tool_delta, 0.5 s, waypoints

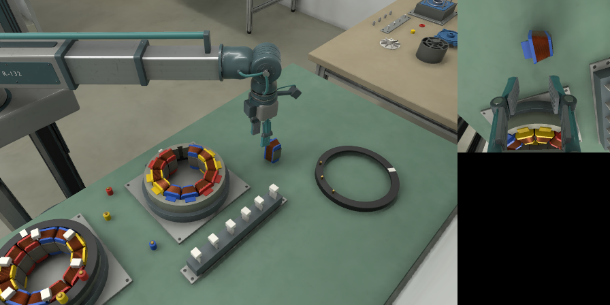R 78 663 690, -1 100 0, 43 0 -90, 41. Base. Camera 767, -1 73 69, 100 1 0

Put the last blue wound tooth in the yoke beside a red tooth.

R541513506500501480500 B500500500
